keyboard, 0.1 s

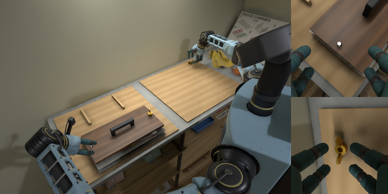R 317 707 1258, -24 91 35, 51 42 -75, 29, tips 19 -23 131, 19 22 131, -19 22 131, -19 -22 131. L -272 621 460, 15 82 55, 96 0 -27, 80, tips 19 48 131, 19 -48 131, -19 -48 131, -19 47 131. Base. Camera 1562, -2 64 77, 100 4 0

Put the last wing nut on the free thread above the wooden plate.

L> x1
